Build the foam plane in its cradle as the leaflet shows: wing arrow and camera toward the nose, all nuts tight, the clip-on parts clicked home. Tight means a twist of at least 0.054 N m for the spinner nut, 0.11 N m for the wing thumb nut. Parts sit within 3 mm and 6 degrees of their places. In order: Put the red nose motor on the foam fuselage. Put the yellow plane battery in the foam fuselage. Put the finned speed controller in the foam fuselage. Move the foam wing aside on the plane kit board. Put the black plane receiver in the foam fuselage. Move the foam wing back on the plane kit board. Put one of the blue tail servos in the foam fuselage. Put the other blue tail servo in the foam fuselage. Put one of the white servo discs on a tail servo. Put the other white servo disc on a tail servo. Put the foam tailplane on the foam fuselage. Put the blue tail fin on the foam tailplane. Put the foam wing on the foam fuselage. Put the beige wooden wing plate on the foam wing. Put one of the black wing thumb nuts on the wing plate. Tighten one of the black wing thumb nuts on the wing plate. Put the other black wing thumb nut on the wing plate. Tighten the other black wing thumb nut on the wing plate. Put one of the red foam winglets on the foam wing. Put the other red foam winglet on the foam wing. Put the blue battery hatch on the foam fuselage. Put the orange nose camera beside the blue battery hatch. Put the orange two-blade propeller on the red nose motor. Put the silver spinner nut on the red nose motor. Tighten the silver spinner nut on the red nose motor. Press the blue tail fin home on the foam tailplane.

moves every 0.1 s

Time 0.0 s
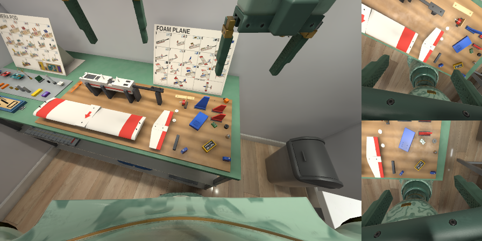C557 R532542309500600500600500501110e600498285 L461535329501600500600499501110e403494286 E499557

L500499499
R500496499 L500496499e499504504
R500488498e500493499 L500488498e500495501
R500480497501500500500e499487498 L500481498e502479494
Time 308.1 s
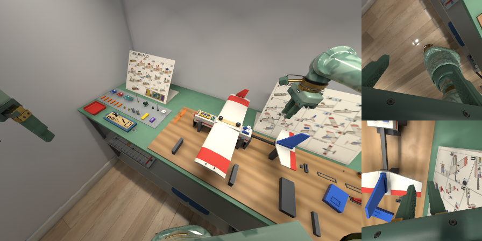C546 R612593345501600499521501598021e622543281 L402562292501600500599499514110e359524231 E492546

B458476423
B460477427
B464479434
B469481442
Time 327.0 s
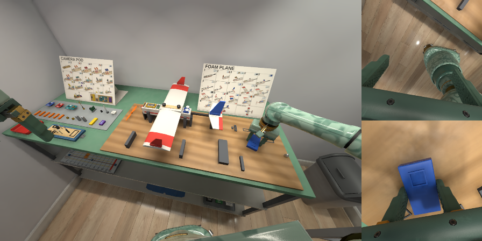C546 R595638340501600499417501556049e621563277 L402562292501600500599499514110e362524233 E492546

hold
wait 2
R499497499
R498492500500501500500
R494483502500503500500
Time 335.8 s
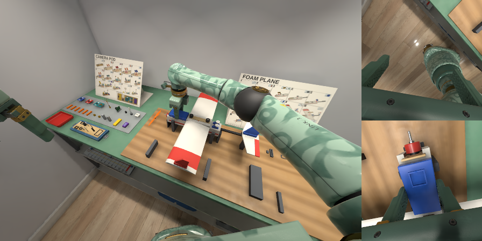C546 R496612366501600500537500593049e545552314 L402562292501600500599499514110e362524233 E492546

R500502500
R500504500
R500507500
R500510500
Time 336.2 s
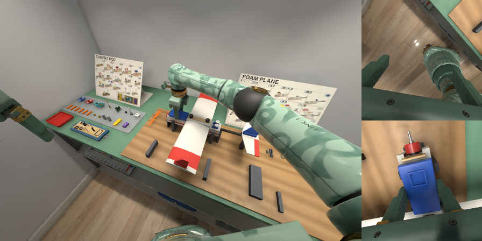C546 R496612367501600500537500593049e545552315 L402562292501600500599499514110e362524234 E492546

R500512500500500499500
R500513500
R500512500
R500510500
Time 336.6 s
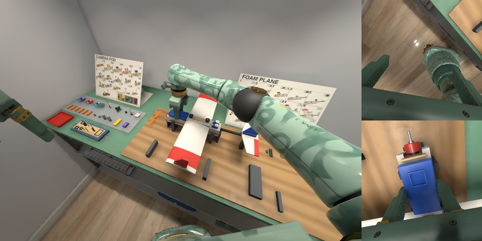C546 R496612367501600500537499593049e544553315 L402562292501600500599499514110e362524234 E492546

R500506500
R500501500
R500498500
R500496500
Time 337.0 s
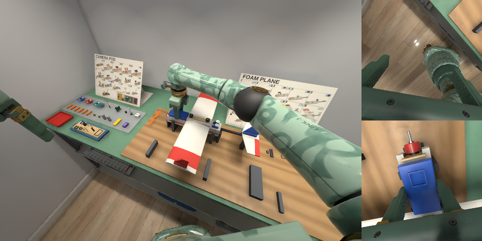C546 R496612366502600500537499593049e545552314 L402562292501600500599499514110e362524233 E492546

R500495499
hold
hold
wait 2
R501500499
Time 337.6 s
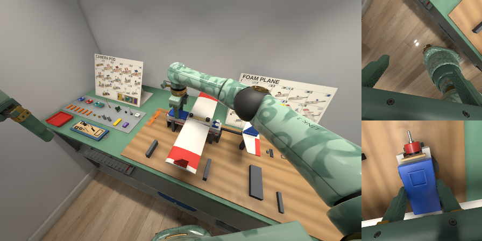C546 R496611366502600500537499593049e545552314 L402562292501600500599499514110e362524233 E492546

R501501499
R501502499
hold
R501500500
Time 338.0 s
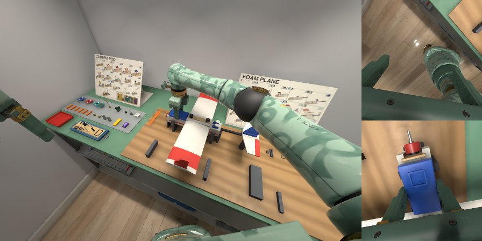C546 R496612366502600500537499593049e545552314 L402562292501600500599499514110e362524233 E492546

hold
R500500499
hold
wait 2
R501500499500500500511
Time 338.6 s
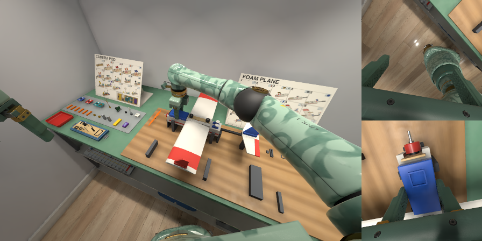C546 R496612366502600500537499593049e545552314 L402562292501600500599499514110e362524233 E492546

hold
hold
hold
hold
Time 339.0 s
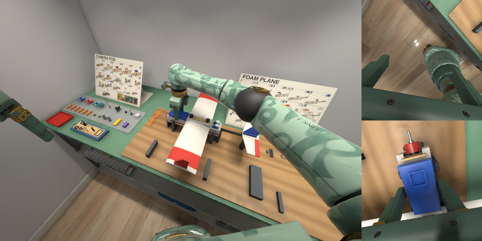C546 R496612366501600500537499593060e546553314 L402562292501600500599499514110e362524233 E492546

R500499500
R500497500
R500494500
R501488499
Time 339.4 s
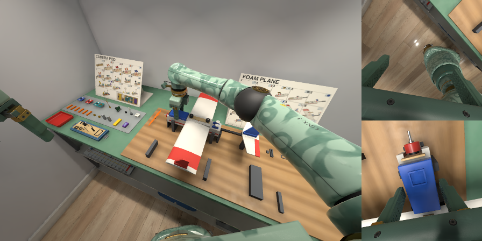C546 R496611366502600500537499593060e546552314 L402562292501600500599499514110e362524233 E492546

R503482498
R509478497500501500500
R520476495500502500500
R534477492499504500500e541485503
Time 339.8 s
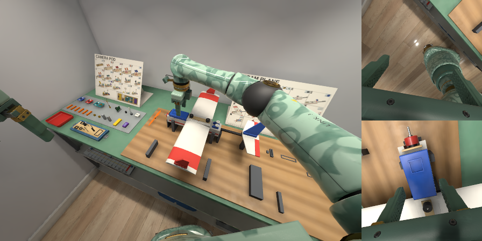C546 R500602365502600501539499592060e552548316 L402562292501600500599499514110e362524233 E492546

R547480489499506500500
R557483487499507500500
R562485485499508500500
R564487484499508500500
